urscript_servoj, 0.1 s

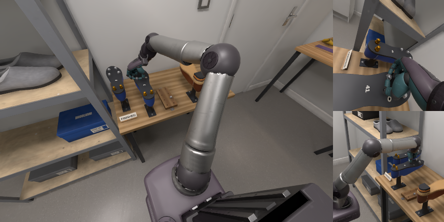R joints 38 37 50 76 4 57 -62, 611 44 167, 1 0 -100, 49 87 0, 8, tips 17 29 106, 18 61 108, 6 43 74, -10 40 66, -21 39 60. Torso joints 508. Base. Camera 11 123 626, 56 -25 -79, -40 -91 0
servoj([0.6590, 0.6540, 0.8731, 1.3284, 0.0759, 0.9966, -1.0804])
rq_move(235)
set_thumb([0.017, 0.029, 0.106])
set_index([0.018, 0.061, 0.108])
set_middle([0.006, 0.043, 0.074])
set_ring([-0.010, 0.040, 0.066])
set_little([-0.021, 0.039, 0.060])
set_torso([0.508])
set_base([0.000, 0.000, 0.0000])

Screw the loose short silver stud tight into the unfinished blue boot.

servoj([0.6610, 0.6398, 0.8652, 1.3468, 0.0804, 0.9713, -1.0544])
rq_move(238)
set_thumb([0.017, 0.030, 0.106])
set_index([0.018, 0.059, 0.107])
set_middle([0.006, 0.044, 0.074])
set_little([-0.021, 0.039, 0.059])
set_base([0.000, 0.000, -0.0001])
